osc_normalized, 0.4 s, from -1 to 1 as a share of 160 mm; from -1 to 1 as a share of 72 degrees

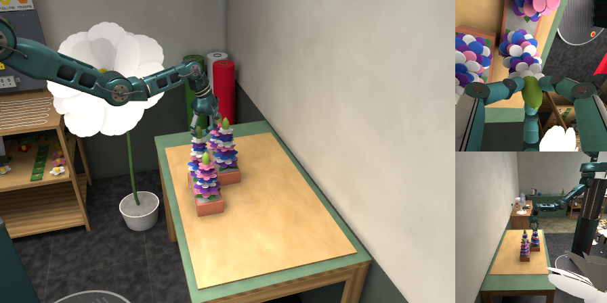R 616 -127 1028, -16 17 -97, -67 71 23, 22, tips 0 -19 152, 17 10 151, -17 10 152. Base. Camera -191 -1028 1731, 61 57 -55, 68 -73 -1

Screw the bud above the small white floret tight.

[-0.009, -0.002, 0.002, 0.001, -0.003, -0.629, 0.90, 0.000, 0.015, -0.011, -0.019, -0.007, -0.006, 0.021, -0.011, -0.011, 0.000, 0.000, 0.000]
